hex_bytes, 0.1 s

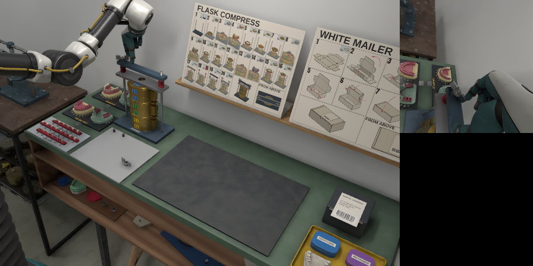R -225 640 1319, 0 100 0, -41 0 91, 27, tips 15 19 125, 14 78 126, 7 44 74, -10 40 66, -22 39 60. Base. Camera 934, 3 59 80, 100 -5 0

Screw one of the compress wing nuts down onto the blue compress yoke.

800800800800800800E36800800800800800800800800800800800800800800800800800800
